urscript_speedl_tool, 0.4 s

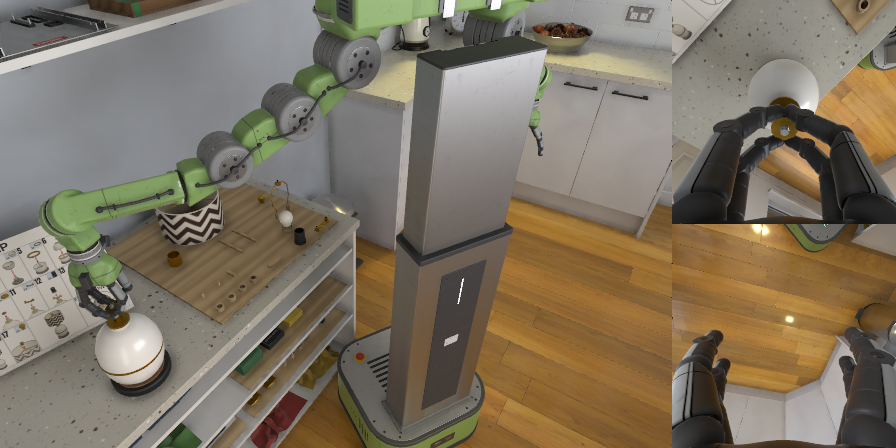R 620 794 1454, 0 100 0, -94 0 34, 126, tips 18 -74 147, 18 74 147, -18 74 147, -18 -74 147. L -504 742 684, 0 100 0, 100 0 7, 0, tips 19 7 146, 18 -8 145, -18 -6 146, -18 8 145. Base. Camera 1734, -2 61 79, 100 3 0

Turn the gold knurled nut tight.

speedl(in_tool([0.000, 0.000, 0.000, 0.00, 0.00, 0.00]), a=5) # right
rq_move(0) # right
set_thumb([0.000, 0.000, 0.000]) # right
set_index([0.000, 0.000, 0.000]) # right
set_middle([0.000, 0.000, 0.000]) # right
set_ring([0.000, 0.000, 0.000]) # right
speedl(in_tool([0.000, -0.002, 0.000, 0.00, 0.00, 2.18]), a=5) # left
rq_move(255) # left
set_thumb([0.000, 0.000, 0.000]) # left
set_index([0.000, 0.002, 0.001]) # left
set_middle([0.000, 0.000, 0.000]) # left
set_ring([0.000, 0.000, 0.000]) # left
set_base([0.000, 0.000, 0.000])
